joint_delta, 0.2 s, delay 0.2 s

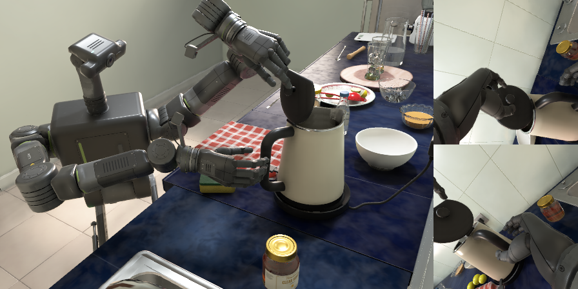R joints 105 -13 -80 73 -141 26 -42, 468 383 177, -23 96 -14, 97 23 0, 52, tips 15 13 124, 21 80 126, 4 80 125, -12 80 122, -28 82 109. L joints -5 129 62 88 75 -98 20, 452 444 350, 11 56 -82, -95 -19 -26, 30, tips 15 -16 124, 15 -78 126, 6 -43 74, -10 -40 66, -22 -39 60. Torso joints 176. Camera 1199 135 654, -85 18 -50, 24 97 -5

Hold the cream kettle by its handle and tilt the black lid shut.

R539453455449470479585486t500506500i500491500m500492500r500492500l500491500 L504474483527469507483492t500495500i500506500m500500501r499500500l500501500 T499
